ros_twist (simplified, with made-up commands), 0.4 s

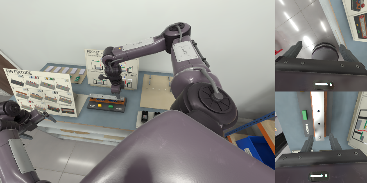R 471 -298 115, 1 0 -100, 60 -80 0, 46. L 621 128 106, 0 0 -100, 0 -100 0, 110. Base. Head -49 52. Camera 106 -60 680, 40 -47 -79, -76 -65 0

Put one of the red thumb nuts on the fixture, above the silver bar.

right_twist: {linear: {x: -0.192, y: -0.142, z: -0.018}, angular: {x: -0.01, y: 0.01, z: 0.25}}
right_gripper: {position: 0.046}
left_twist: {linear: {x: 0.000, y: 0.000, z: 0.000}, angular: {x: 0.00, y: 0.00, z: 0.00}}
left_gripper: {position: 0.110}
cmd_vel: {linear: {x: 0.000, y: 0.000}, angular: {z: 0.000}}
head: {pan: 0.00, tilt: 0.00}
